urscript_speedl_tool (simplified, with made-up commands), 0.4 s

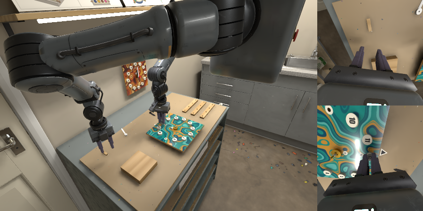R -19 566 754, 0 100 0, -94 0 34, 12. L -277 529 523, 0 100 0, 85 0 52, 36. Base. Camera 633, -4 52 85, 100 7 0

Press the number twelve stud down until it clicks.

right: speedl(in_tool([0.001, 0.000, 0.001, 0.01, 0.00, -0.01]), a=5)
right: rq_move(222)
left: speedl(in_tool([0.000, 0.000, 0.000, 0.00, 0.00, 0.00]), a=5)
left: rq_move(157)
set_base([0.000, 0.000, 0.000])
